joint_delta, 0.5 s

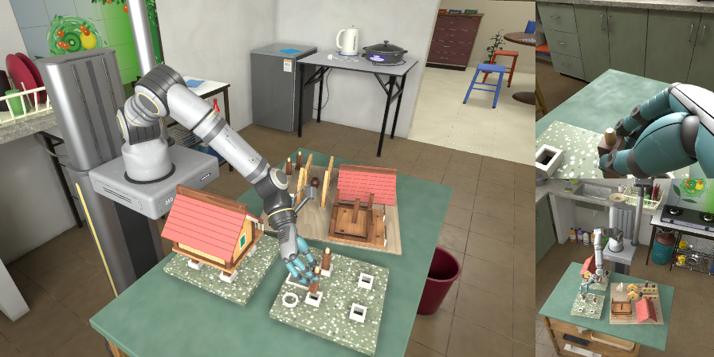R joints 25 51 32 95 64 -47 1, 650 -82 100, 70 11 -71, 15 -99 -1, 12, tips 13 27 106, 18 52 107, 3 52 107. Torso joints 581. Base. Camera 839 -556 641, -46 72 -52, 84 54 -1

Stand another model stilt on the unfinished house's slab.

R497511494495479497518488t501519494i499490497m501491496 B500500500
